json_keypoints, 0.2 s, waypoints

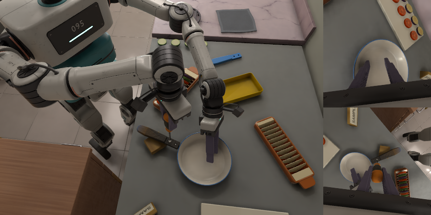R 568 -28 222, 0 0 -100, -95 30 0, 28. L 716 39 34, 42 -40 -81, 15 -85 50, 48. Base. Camera 758 -242 798, -36 35 -86, 75 66 -4
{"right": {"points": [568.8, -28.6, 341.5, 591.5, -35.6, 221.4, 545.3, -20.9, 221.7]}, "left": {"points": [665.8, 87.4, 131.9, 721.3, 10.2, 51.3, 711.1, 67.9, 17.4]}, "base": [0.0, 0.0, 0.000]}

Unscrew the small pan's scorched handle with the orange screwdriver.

{"right": {"points": [571.1, -28.8, 340.7, 577.0, -35.8, 220.6, 562.9, -21.6, 220.7]}, "left": {"points": [665.2, 88.1, 122.8, 719.7, 10.7, 41.6, 708.9, 68.9, 7.5]}, "base": [0.3, -0.1, -0.001]}
